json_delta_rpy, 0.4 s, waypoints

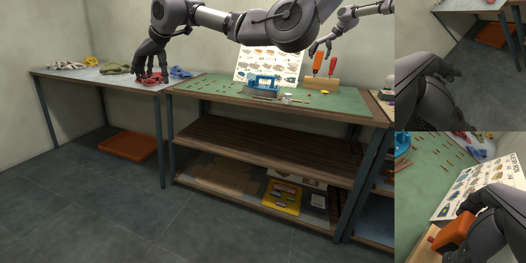R 433 -626 985, 0 0 -100, 95 33 1, 62, tips 15 9 124, 24 85 125, 5 85 125, -14 86 121, -35 83 111. L 592 425 985, 0 0 -100, -100 0 0, 96, tips 15 12 123, 26 -105 124, 5 -106 125, -16 -106 122, -40 -102 103. Base. Camera -43 846 1141, 65 -63 -43, -70 -72 1

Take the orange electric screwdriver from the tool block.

{"right": {"position": {"x": 0.0, "y": 0.0, "z": -16.0}, "rotation": {"roll": -0.2, "pitch": 0.0, "yaw": 0.0}, "thumb": {"thumb_x": 0.0, "thumb_y": -0.8, "thumb_z": 0.0}, "index": {"index_x": -0.1, "index_y": 0.2, "index_z": 0.0}, "middle": {"middle_x": 0.0, "middle_y": 0.1, "middle_z": 0.0}, "ring": {"ring_x": -0.3, "ring_y": -0.2, "ring_z": 0.0}, "little": {"little_x": -0.4, "little_y": 3.5, "little_z": -1.5}}, "left": {"position": {"x": 0.5, "y": -0.3, "z": -0.7}}, "base": {"forward": 0.5, "left": 1.1, "turn_left": 0.0}}
